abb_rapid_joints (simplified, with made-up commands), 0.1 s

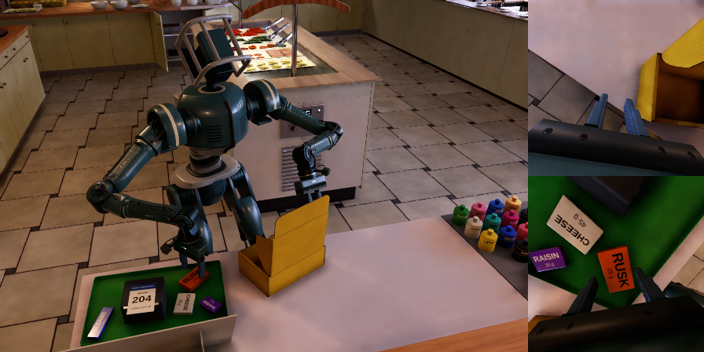R joints 33 63 -45 109 65 -90 110, 395 -336 815, -1 -1 -100, -96 -28 1, 65. L joints 51 45 -66 121 38 -83 67, 465 147 880, 50 -8 -86, -4 -100 7, 30. Torso joints 386. Base. Camera 1406 -795 1790, -69 52 -50, 61 79 -2
T_ROB_R: MoveAbsJ [32.5,62.6,-45.4,108.8,64.9,-89.5,110.3], v10, fine, tool0;
T_ROB_R: g_MoveTo 65.4;
T_ROB_L: MoveAbsJ [50.8,44.9,-65.8,121.3,38.5,-83.0,67.0], v10, fine, tool0;
T_ROB_L: g_MoveTo 29.9;
Set_torso [386.4];
Set_base [0.0,0.0,0.0];

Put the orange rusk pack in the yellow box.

T_ROB_R: MoveAbsJ [31.5,62.3,-45.8,107.9,64.0,-88.1,109.9], v40, fine, tool0;
T_ROB_L: MoveAbsJ [50.9,44.8,-65.8,121.4,38.5,-83.2,67.0], v10, fine, tool0;
